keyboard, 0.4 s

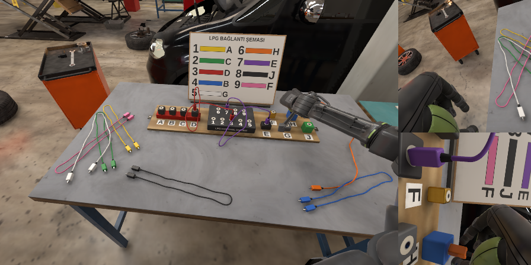R 413 483 627, 67 64 39, -48 -3 88, 10, tips 15 29 124, 15 65 126, 6 43 73, -10 41 66, -22 39 59. L -514 343 257, 15 99 7, 45 0 -89, 12, tips 15 -28 124, 15 -65 125, 6 -44 74, -10 -40 66, -21 -39 60. Base. Head -16 45. Camera 1378, 0 71 70, 100 0 0

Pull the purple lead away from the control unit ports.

R> a31 r37 s17 j1 x10 thumb 0 3 0 index 1 -4 0
